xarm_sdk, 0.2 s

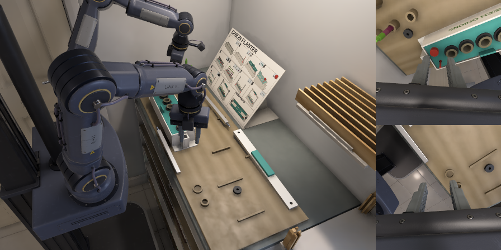R 382 -179 213, -1 0 -100, 86 -51 0, 38. L 483 236 193, -17 12 -98, -50 -86 -2, 29. Base. Camera 144 -745 854, 28 67 -69, 93 -38 0
right.set_servo_cartesian([381.6, -178.9, 213.4, -179.8, 0.2, 59.1])
right.set_gripper_position(294)
left.set_servo_cartesian([482.7, 235.9, 192.6, -178.7, 11.9, -30.0])
left.set_gripper_position(220)
base.move(0.0, 0.0, 0.0)

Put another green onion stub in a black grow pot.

right.set_servo_cartesian([381.6, -179.0, 213.4, -179.8, 0.3, 59.2])
left.set_servo_cartesian([499.1, 290.3, 190.8, -178.9, 15.5, -34.1])
base.move(0.2, 0.2, 0.0)
